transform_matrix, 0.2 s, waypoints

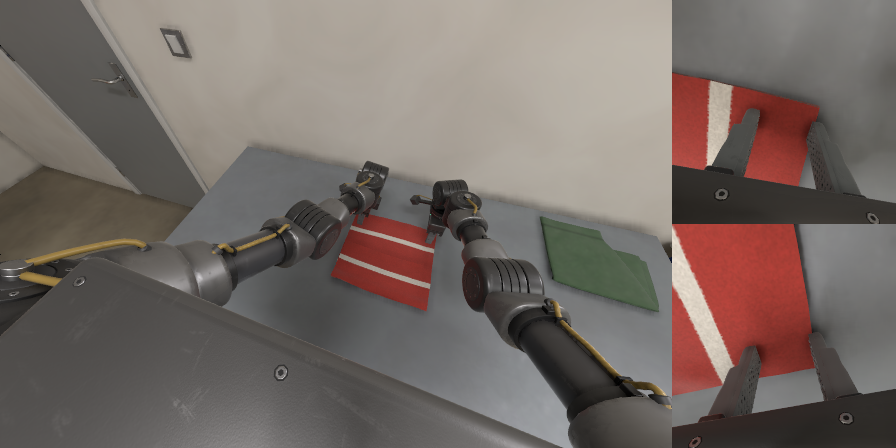R 663 -127 816, 0 -5 -100, 100 -1 0, 44. L 660 120 816, 0 9 -100, 100 -1 0, 44. Base. Head 20 54. Camera 117 25 1519, 55 20 -81, 34 -94 0
right matrix: 0.006 1.000 0.002 0.663 0.999 -0.006 -0.051 -0.127 -0.051 0.002 -0.999 0.816; gripper: 0.044
left matrix: 0.009 1.000 0.005 0.660 0.996 -0.010 0.087 0.120 0.087 0.004 -0.996 0.816; gripper: 0.044
base: 0.000 0.000 0.000
head: 0.350 0.948

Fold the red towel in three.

right matrix: 0.006 1.000 0.000 0.663 0.999 -0.006 -0.051 -0.127 -0.051 0.000 -0.999 0.812
left matrix: 0.009 1.000 0.003 0.660 0.996 -0.009 0.087 0.120 0.087 0.002 -0.996 0.812
head: 0.347 0.948
